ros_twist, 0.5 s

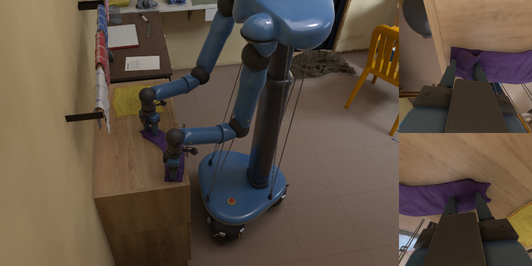R 507 26 821, 0 0 -100, 68 -74 0, 45. L 433 312 823, 6 -1 -100, -22 -98 -1, 43. Base. Camera 518 1367 2124, -13 -70 -71, -98 18 1

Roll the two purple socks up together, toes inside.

right_twist: {linear: {x: -0.001, y: -0.001, z: 0.057}, angular: {x: 0.00, y: 0.00, z: 0.00}}
right_gripper: {position: 0.045}
left_twist: {linear: {x: -0.002, y: 0.001, z: 0.058}, angular: {x: 0.00, y: 0.00, z: 0.00}}
left_gripper: {position: 0.045}
cmd_vel: {linear: {x: 0.000, y: 0.000}, angular: {z: 0.000}}
